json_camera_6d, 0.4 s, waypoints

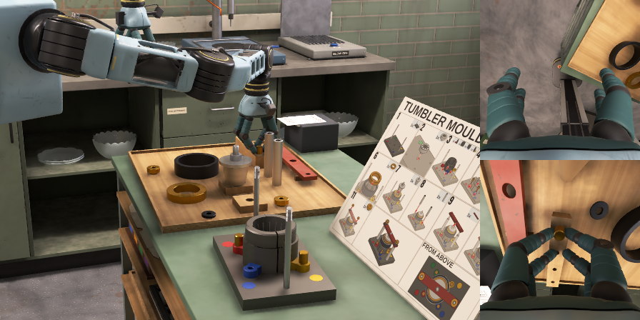R 39 -35 1711, -1 95 32, -91 13 -39, 12, tips 19 -15 130, 19 14 131, -19 11 129, -19 -13 130. L -271 -261 1772, -1 95 32, 68 24 -69, 112, tips 19 66 131, 19 -66 131, -19 -66 131, -19 66 131. Base. Camera 576, 1 -95 -32
{"right": {"position": [0.039, -0.035, 1.711], "rotation": [0.414, 0.297, -0.860, -0.910, 0.127, -0.395], "gripper": 0.012, "thumb": [0.019, -0.015, 0.130], "index": [0.019, 0.014, 0.131], "middle": [-0.019, 0.011, 0.129], "ring": [-0.019, -0.013, 0.130]}, "left": {"position": [-0.271, -0.261, 1.772], "rotation": [0.735, -0.212, 0.644, 0.678, 0.244, -0.693], "gripper": 0.112, "thumb": [0.019, 0.066, 0.131], "index": [0.019, -0.066, 0.131], "middle": [-0.019, -0.066, 0.131], "ring": [-0.019, 0.066, 0.131]}, "base": [0.000, 0.000, 0.000]}

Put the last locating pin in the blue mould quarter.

{"right": {"position": [0.039, -0.043, 1.709], "rotation": [0.414, 0.295, -0.861, -0.910, 0.126, -0.394], "gripper": 0.000, "thumb": [0.019, -0.006, 0.128], "index": [0.019, 0.002, 0.126], "middle": [-0.019, 0.003, 0.126], "ring": [-0.019, -0.002, 0.126]}, "left": {"position": [-0.271, -0.262, 1.772], "rotation": [0.735, -0.212, 0.644, 0.678, 0.246, -0.693], "gripper": 0.112, "thumb": [0.019, 0.066, 0.131], "index": [0.019, -0.066, 0.131], "middle": [-0.019, -0.066, 0.131], "ring": [-0.019, 0.066, 0.131]}, "base": [0.000, 0.000, 0.000]}
